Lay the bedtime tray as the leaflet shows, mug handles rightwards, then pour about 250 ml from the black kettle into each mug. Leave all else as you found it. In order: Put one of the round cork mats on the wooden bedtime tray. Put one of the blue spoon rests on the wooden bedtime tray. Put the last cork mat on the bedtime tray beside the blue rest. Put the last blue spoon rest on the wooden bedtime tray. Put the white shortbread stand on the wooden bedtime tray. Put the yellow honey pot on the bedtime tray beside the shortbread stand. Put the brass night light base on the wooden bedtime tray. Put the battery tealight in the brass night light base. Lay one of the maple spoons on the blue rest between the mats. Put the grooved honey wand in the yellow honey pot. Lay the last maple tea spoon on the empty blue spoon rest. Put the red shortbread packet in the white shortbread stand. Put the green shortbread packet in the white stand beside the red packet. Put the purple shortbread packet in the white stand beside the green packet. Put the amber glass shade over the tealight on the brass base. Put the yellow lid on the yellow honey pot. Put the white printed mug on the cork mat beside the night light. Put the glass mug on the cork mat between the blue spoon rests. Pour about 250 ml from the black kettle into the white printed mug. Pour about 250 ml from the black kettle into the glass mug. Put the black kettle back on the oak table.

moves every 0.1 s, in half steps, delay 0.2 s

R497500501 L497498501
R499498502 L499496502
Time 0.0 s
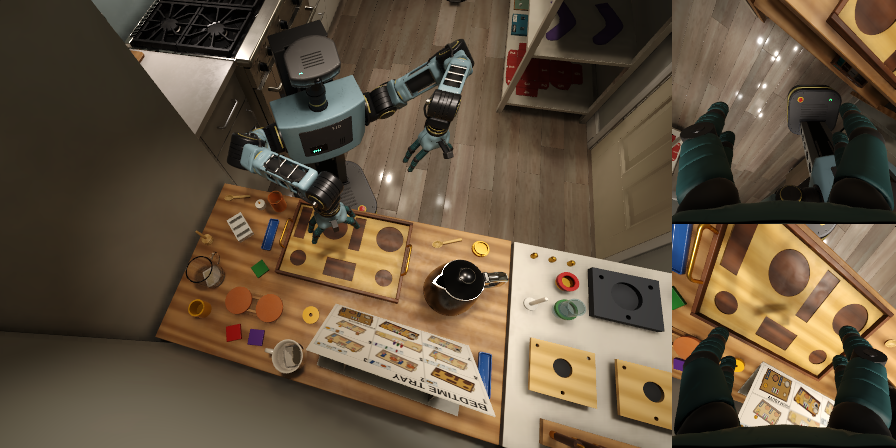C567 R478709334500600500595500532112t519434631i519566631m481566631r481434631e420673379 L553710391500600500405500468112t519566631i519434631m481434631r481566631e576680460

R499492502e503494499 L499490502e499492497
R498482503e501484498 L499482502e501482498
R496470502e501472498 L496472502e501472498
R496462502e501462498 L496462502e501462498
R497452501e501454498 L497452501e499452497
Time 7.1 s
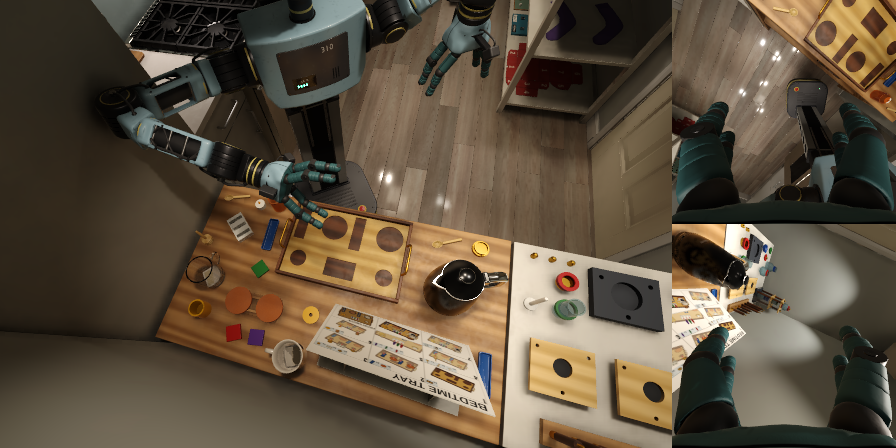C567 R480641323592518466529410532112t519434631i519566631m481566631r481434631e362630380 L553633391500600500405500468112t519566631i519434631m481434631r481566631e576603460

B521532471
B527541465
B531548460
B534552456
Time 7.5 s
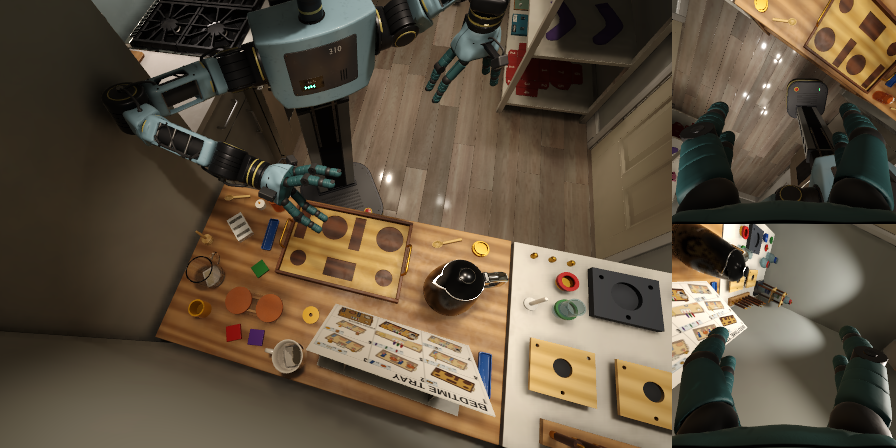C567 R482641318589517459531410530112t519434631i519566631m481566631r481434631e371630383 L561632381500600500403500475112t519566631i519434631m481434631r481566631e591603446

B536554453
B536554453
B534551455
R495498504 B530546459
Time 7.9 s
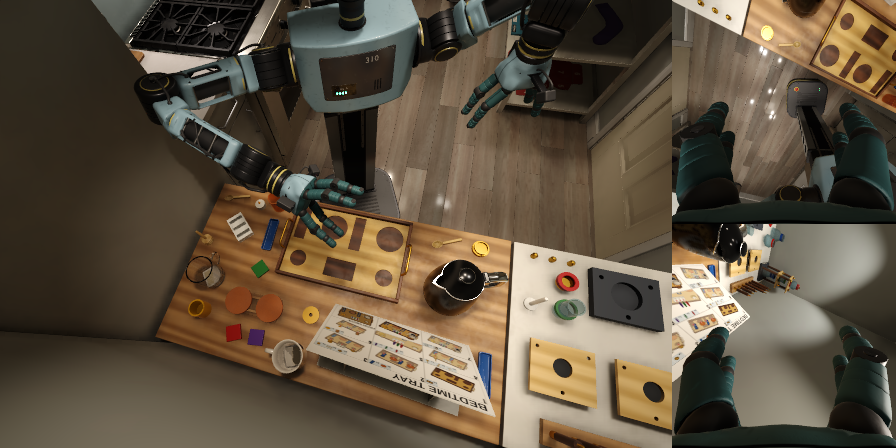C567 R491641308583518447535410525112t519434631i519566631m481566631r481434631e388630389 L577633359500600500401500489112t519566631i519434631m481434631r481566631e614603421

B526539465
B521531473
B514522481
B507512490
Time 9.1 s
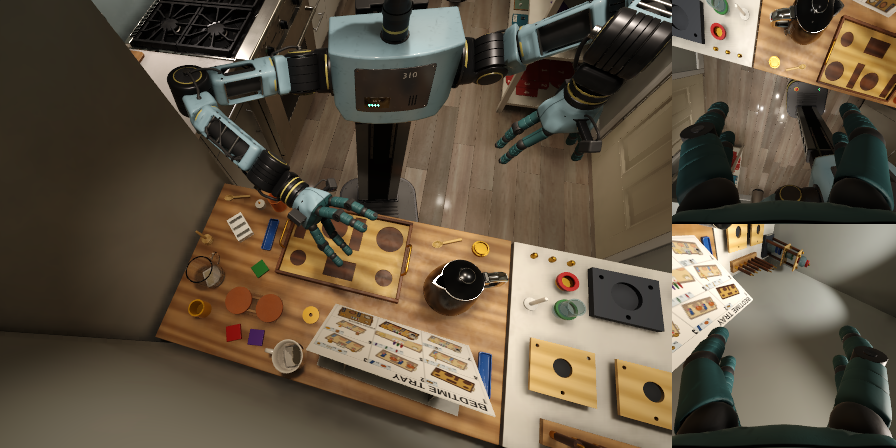C567 R494641299576518437538410520112t519434631i519566631m481566631r481434631e403630392 L586633339500600500400500501112t519566631i519434631m481434631r481566631e631603396

hold
hold
hold
hold
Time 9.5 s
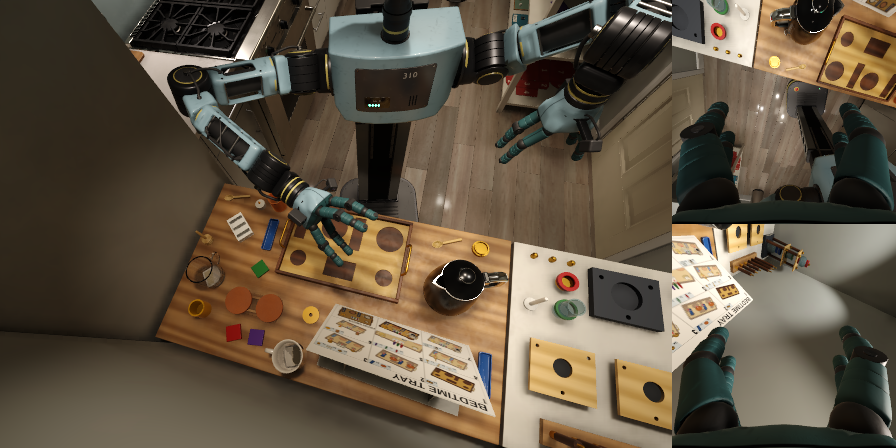C567 R494641299576518437538410520112t519434631i519566631m481566631r481434631e403630392 L586632339500600500400500501112t519566631i519434631m481434631r481566631e631603396

hold
R500494500494500501500
R499488497489502503500
R499482490481504505500
R501474487472504506500
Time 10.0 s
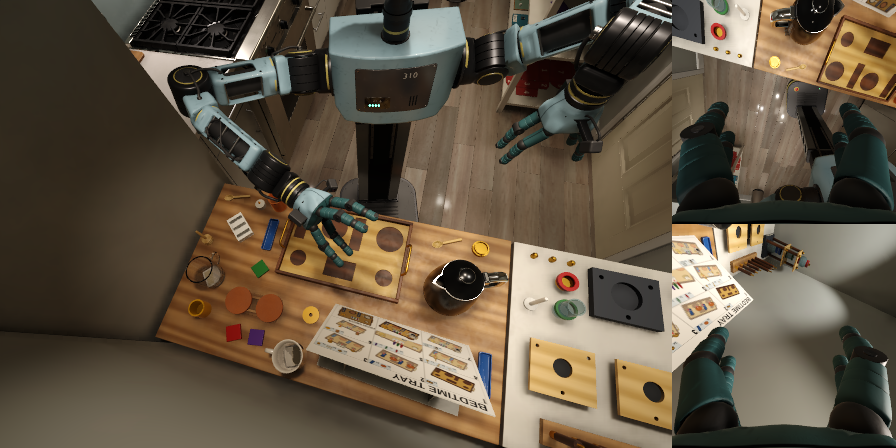C567 R494641299575517437538410521112t519434631i519566631m481566631r481434631e403630392 L586632339500600500400500501112t519566631i519434631m481434631r481566631e631603396

R504462486464504506500
R507452488454502507500
R513440494445500506500e504514486
R520432505436496508500e507506485
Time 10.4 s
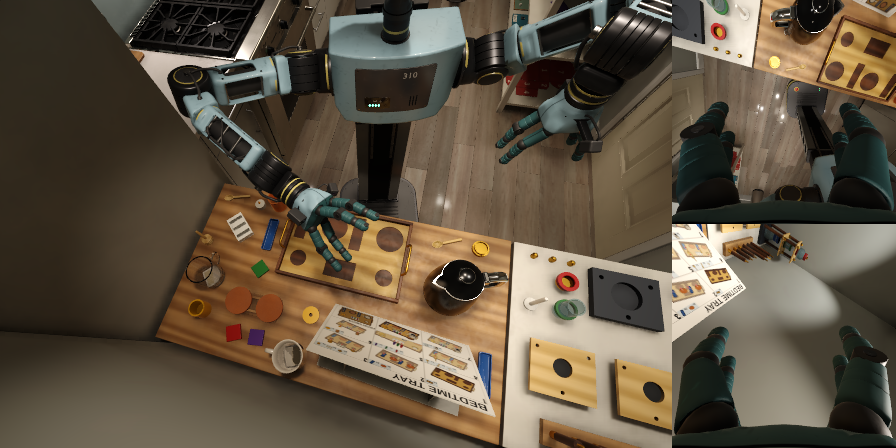C567 R494636296574509433542416534112t519434631i519566631m481566631r481434631e403630391 L586633339500600500400500501112t519566631i519434631m481434631r481566631e631603396

R531426522429488508500e507500485
R545424542424480509500e512498481
R557430564420470512500e510504480
R566444588416460514500e511504479
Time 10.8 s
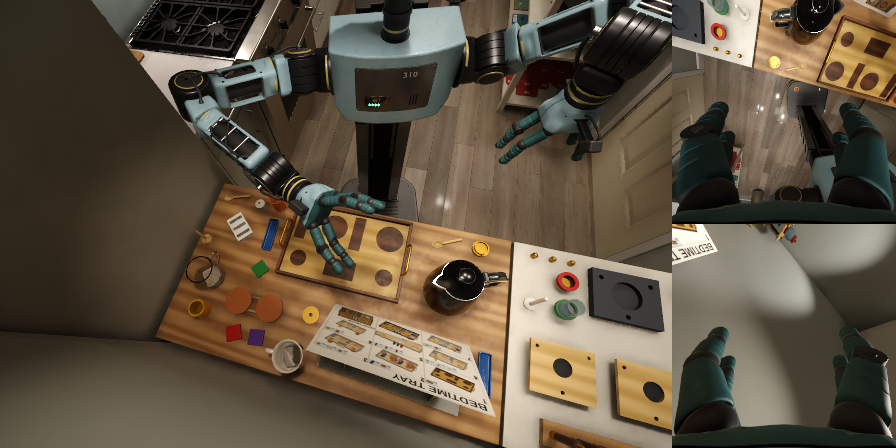C567 R498625297576488435544436563112t519434631i519566631m481566631r481434631e404631388 L586633339500600500400500501112t519566631i519434631m481434631r481566631e631603396

R571468610415450520500e512506477
R573496630417442528500e512508477
R570530642420434538500e513508475
R558568646426428548500e514510473
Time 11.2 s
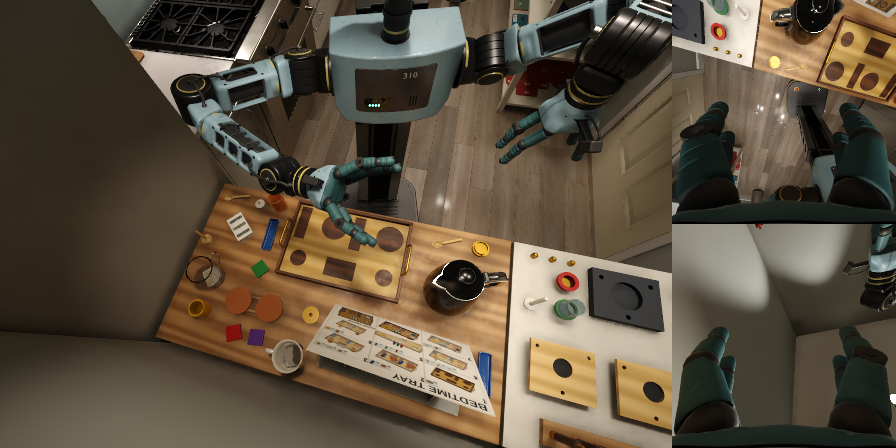C567 R508615311589471464530476592112t519434631i519566631m481566631r481434631e406632385 L586633339500600500400500501112t519566631i519434631m481434631r481566631e631603396

R540606640431426558500e514510473
R519638625436428569500e514512473
R494664602442434579500e517510473
R466678573446442587500e516512474
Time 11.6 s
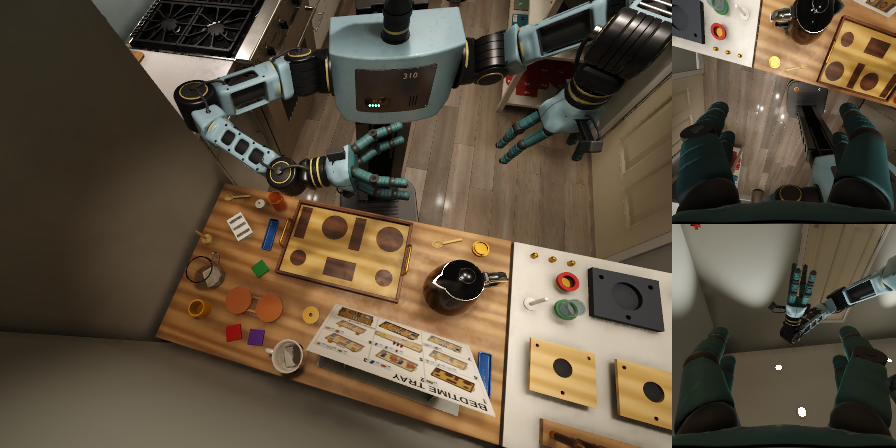C567 R517624333599486505497516599112t519434631i519566631m481566631r481434631e407633382 L586632339500600500400500501112t519566631i519434631m481434631r481566631e631603396

R443680542449452593500e515512476
R423672511452462597500e514510478
R406658484456474598500e516508477
R395638461457484596500e515506479
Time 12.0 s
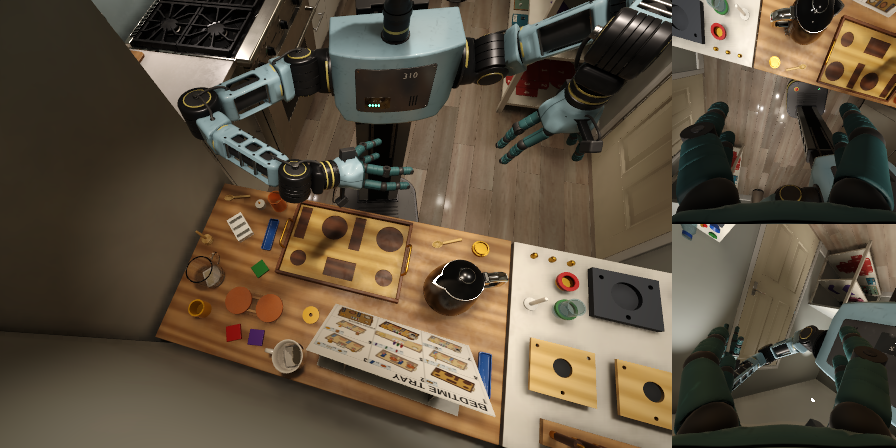C567 R513656348583542536449533579112t519434631i519566631m481566631r481434631e410636378 L586632339500600500400500501112t519566631i519434631m481434631r481566631e631603396

R390612446460494591500e514508481
R391586437462500585500e514508481
R396562436463506576500e512508484
R405544437466510566500e512512484
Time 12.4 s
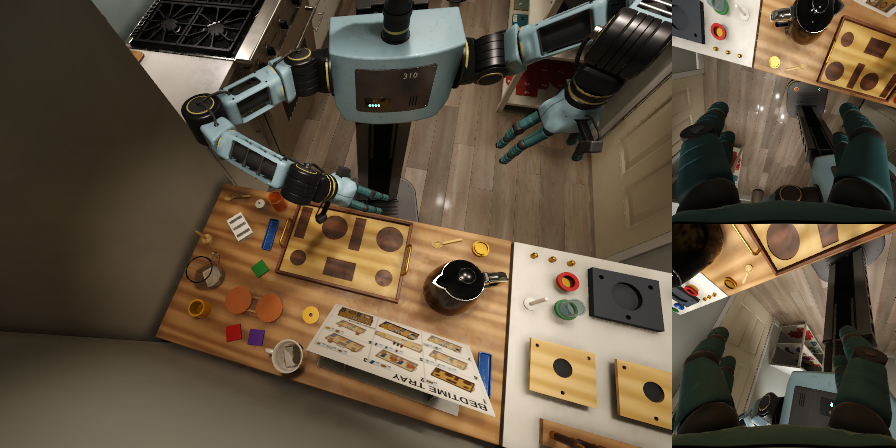C567 R495680341547584527428518567112t519434631i519566631m481566631r481434631e411638376 L586633339500600500400500501112t519566631i519434631m481434631r481566631e631603396

R417528444470512557500e510508487
R432516453474510545500e509504489
R449506464479508534500e508502491
R465502476485506524500e503504495
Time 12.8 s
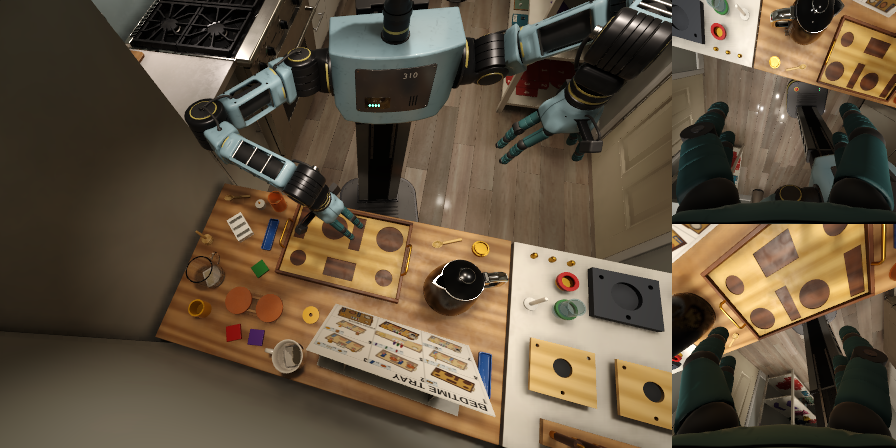C567 R479688330514599509428504569112t519434631i519566631m481566631r481434631e413639374 L586633339500600500400500501112t519566631i519434631m481434631r481566631e631603396

R480500487491504515500
hold
hold
hold
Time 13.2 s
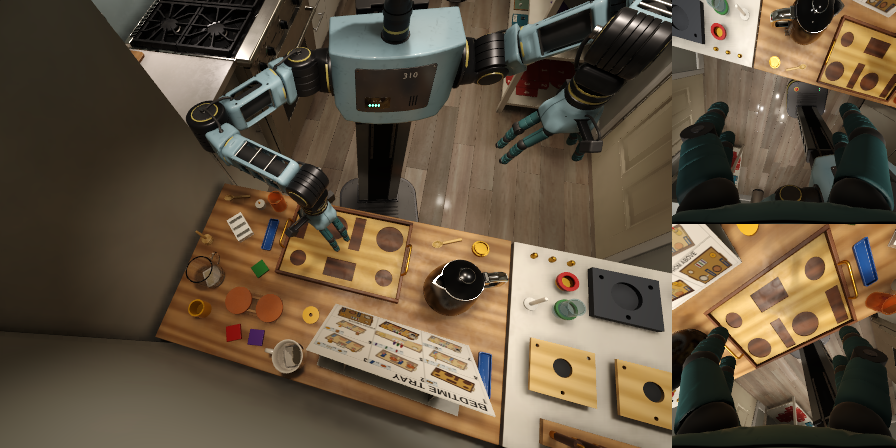C567 R473688326501600501430500572112t519434631i519566631m481566631r481434631e413640373 L586632339500600500400500501112t519566631i519434631m481434631r481566631e631603396

hold
hold
hold
R500498504
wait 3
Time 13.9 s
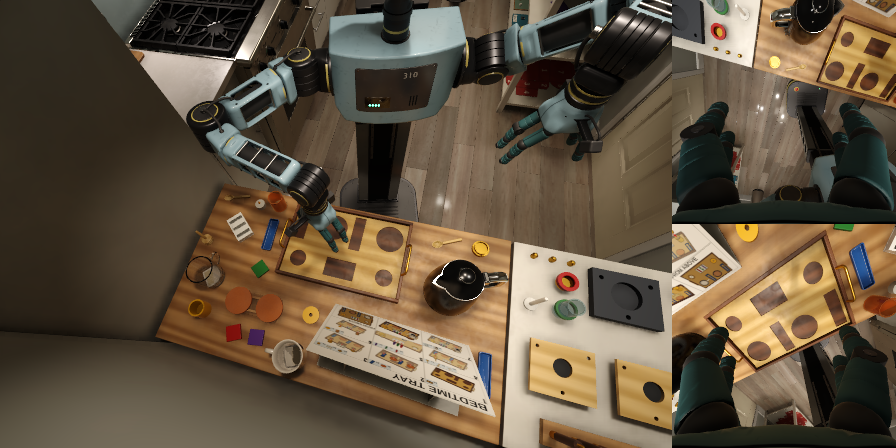C567 R473688326500600500430500572112t519434631i519566631m481566631r481434631e413640373 L586633339500600500400500501112t519566631i519434631m481434631r481566631e631603396

hold
B506499494
B517498484
B530496472
B539494463
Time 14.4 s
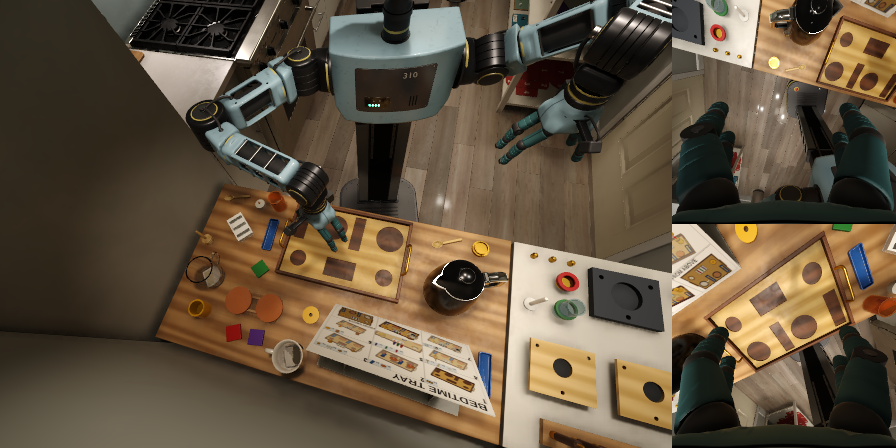C567 R472688326500600500431500572112t519434631i519566631m481566631r481434631e413640373 L585632338500600500400500502112t519566631i519434631m481434631r481566631e631603395

B546493457
B548493455
B547493455
B543493459
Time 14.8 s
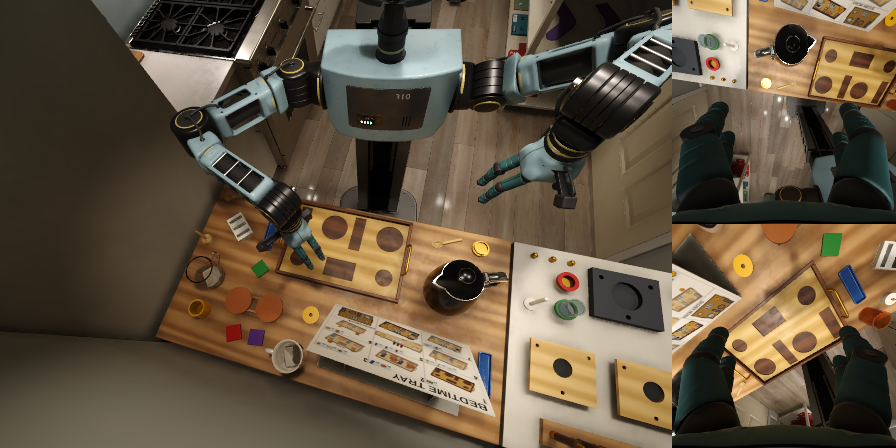C567 R453689312500600500441500581112t519434631i519566631m481566631r481434631e401640368 L567633309500600500401500515112t519566631i519434631m481434631r481566631e620603359

B535495466
B525497476
B513498488
hold
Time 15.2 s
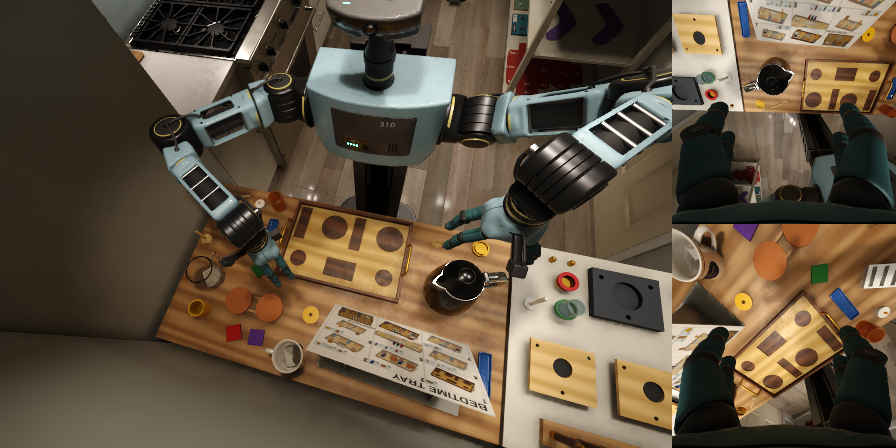C567 R438689305500600500450500586112t519434631i519566631m481566631r481434631e392640366 L551633290500600500403500526112t519566631i519434631m481434631r481566631e609603335

hold
hold
hold
hold
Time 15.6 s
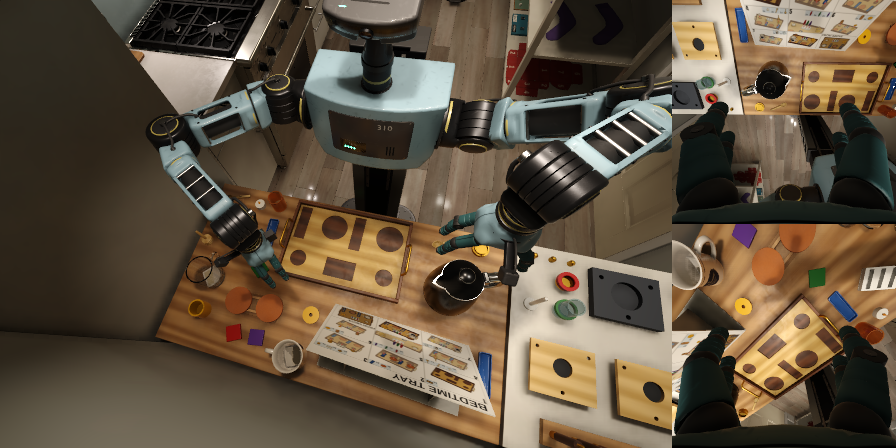C567 R438688306500600500450500587112t519434631i519566631m481566631r481434631e391640366 L551632290500600500403500526112t519566631i519434631m481434631r481566631e608603334

hold
hold
hold
hold
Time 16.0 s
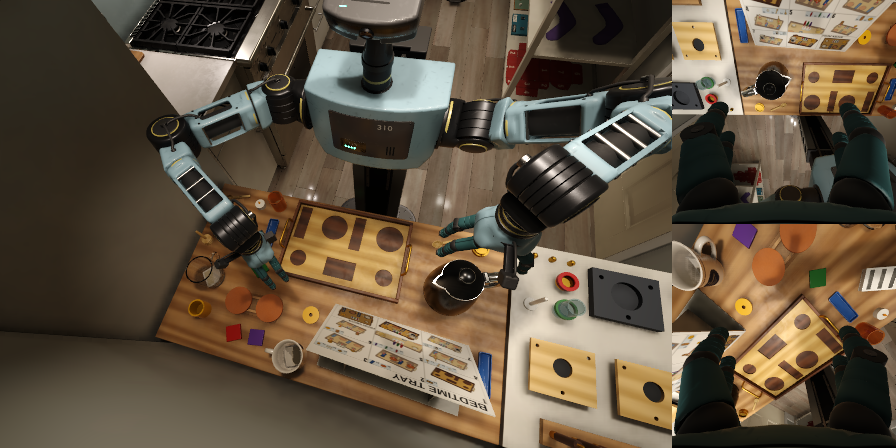C567 R437689304500600500450500587112t519434631i519566631m481566631r481434631e391640365 L550633289500600500403500526112t519566631i519434631m481434631r481566631e608603333

hold
hold
R498502499500502500500t500501500i500499500m500499500r500501500
R494518494500512500500t500512500i500488500m500488500r500512500
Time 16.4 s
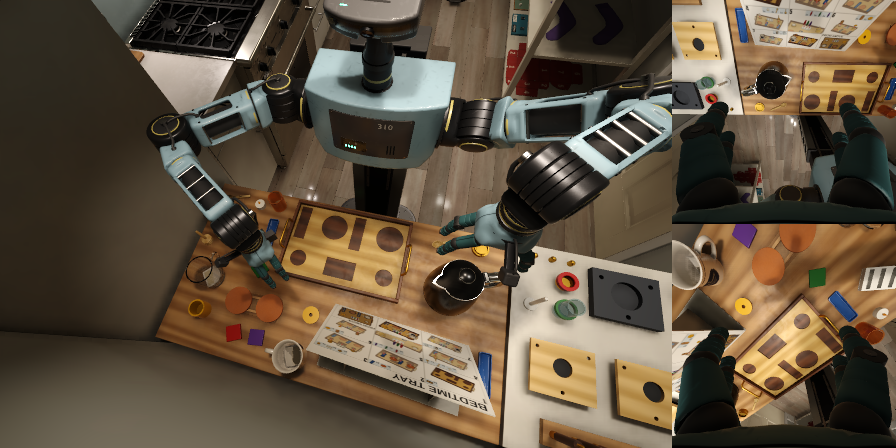C567 R438688305500600500450500587112t519434631i519566631m481566631r481434631e391640365 L551632290500600500403500526112t519566631i519434631m481434631r481566631e608603333

R488538488500526500500
R480566478500546500500t500504501i500496501m500496501r500504501
R473588467500564500500t500512502i500480502m500480502r500520502
R469606459500576500500t500504500i500495501m500495501r500505501
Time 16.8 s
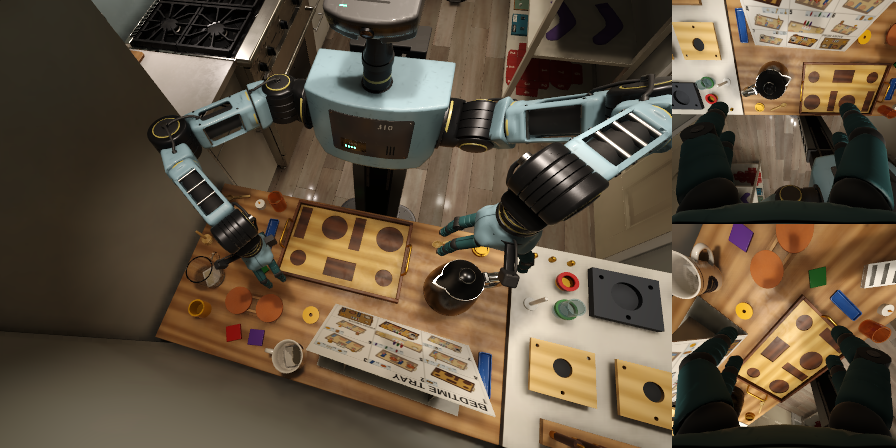C567 R436694303500600500461500592095t519444632i519556632m481556632r481444632e392642365 L551632290500600500403500526112t519566631i519434631m481434631r481566631e608603333

R465616455497582501500t500515500i500478500m500478500r500522500
R462622455497586501500t500496498i500506498m500506498r500494498
R462624455497588501500
R462624455499588502500
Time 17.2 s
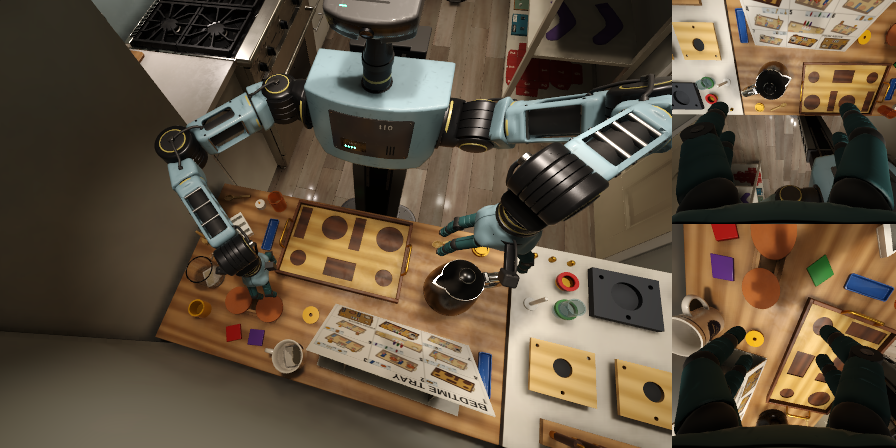C567 R431709296500600501499499600072t519454632i519543633m481543633r481457633e393646362 L550633289500600500403500526112t519566631i519434631m481434631r481566631e608603333

R463622454499588502500
R465616457497582501500
R469606462497574501500e535542465
R477584472496554502500
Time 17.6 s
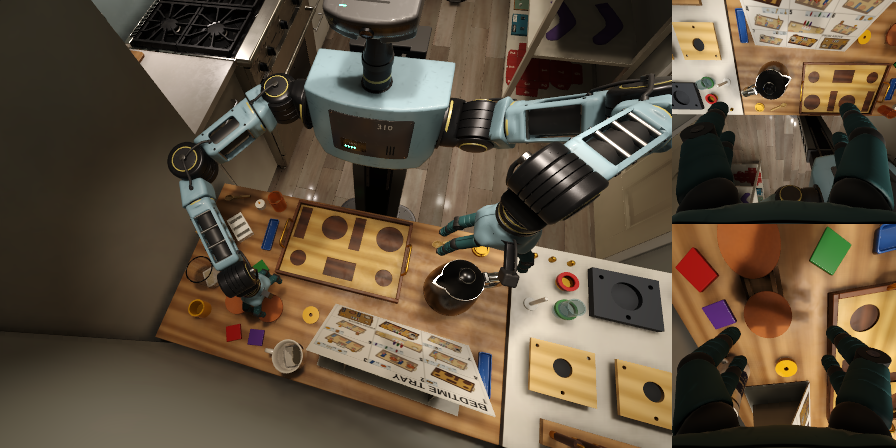C567 R424732287501600501552499586090t519447631i519553632m481553632r481447632e398657356 L550633289500600500403500526112t519566631i519434631m481434631r481566631e608603333

R484562483496534502500
R493536493
hold
hold
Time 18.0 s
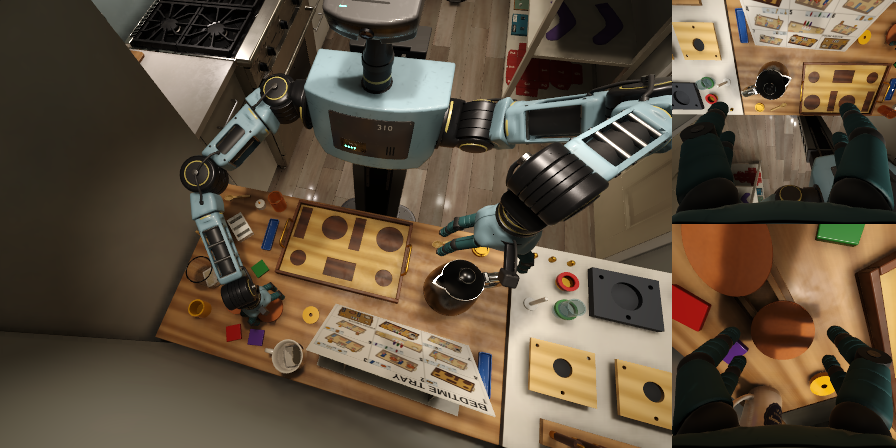C567 R421744284500600500571500571090t519447631i519553632m481553632r481447632e402661353 L551633289500600500403500526112t519566631i519434631m481434631r481566631e608603333

R502500501500500500500
hold
hold
hold
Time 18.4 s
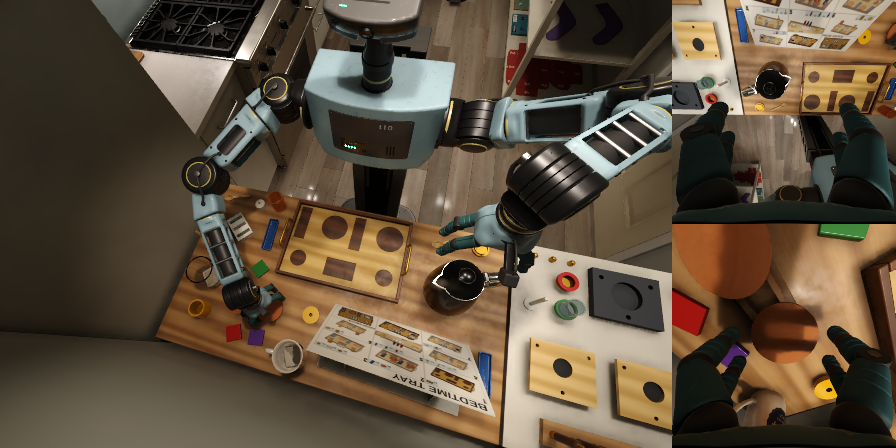C567 R421745283500600500571500570090t519447631i519553632m481553632r481447632e402662353 L551632289500600500403500526112t519566631i519434631m481434631r481566631e608603333

R501514503
R501528503
R501538503
R501536503t500505500i500495500m500495500r500504500
R501526503i500490500m500490500r500510500
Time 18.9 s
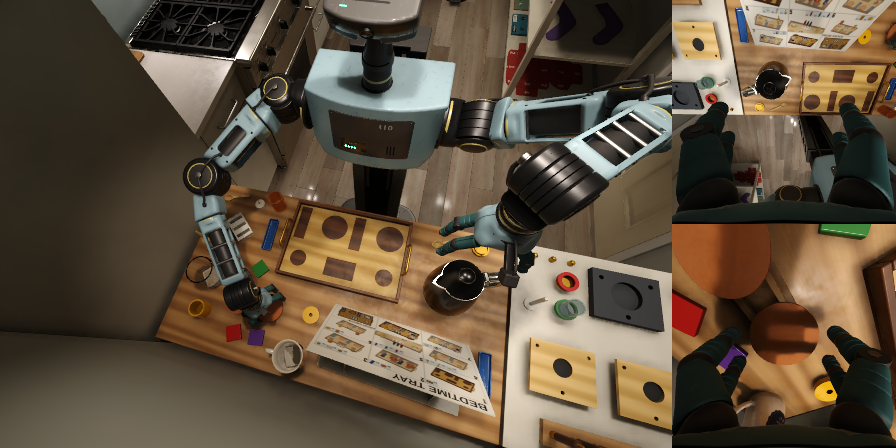C567 R421748283500600500571500570090t519447631i519553632m481553632r481447632e404664352 L551632289500600500403500526112t519566631i519434631m481434631r481566631e608603333

R501514503t500505500
Rt500505500i500497499m500496499r500503499
Rt500501500i500501500m500501500r500499500
Rt500506500i500492500m500493500r500508500
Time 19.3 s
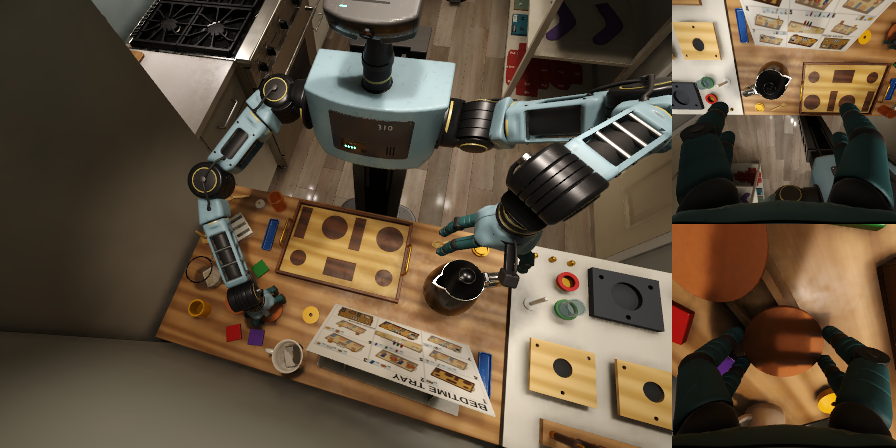C567 R421752283500600500571500570079t519451631i519547631m481546631r481453631e405665351 L551633289500600500403500526112t519566631i519434631m481434631r481566631e608603333

Rt500511500i500483500m500483500r500517500
Rt500515500i500477499m500477499r500523499
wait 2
R502480504
R511458509
R539446524498496499500
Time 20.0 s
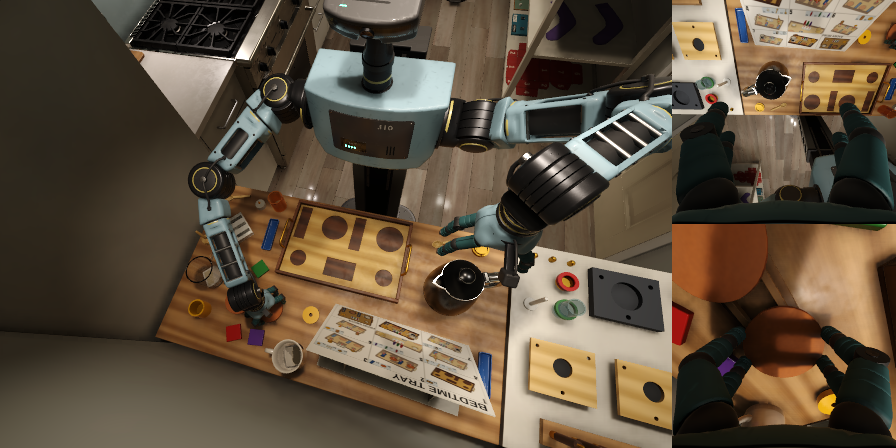C567 R421752284500600500571500570076t519453631i519546631m481545631r481454631e404665352 L551633289500600500403500526112t519566631i519434631m481434631r481566631e608603333

R573450542498494499500
R604466560500488500500
R622478569500482500500
R633490573500478500500
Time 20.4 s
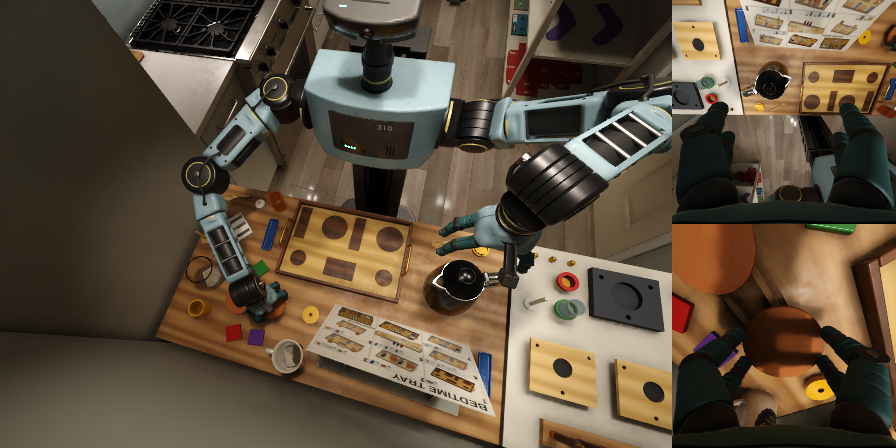C567 R428744288500600499570500572076t519453631i519546631m481545631r481454631e401661354 L550632289500600500403500526112t519566631i519434631m481434631r481566631e608603333

R636494577501478498500
R638498578501478498500
R638498578503478499500
R636498577503478499500e543514461
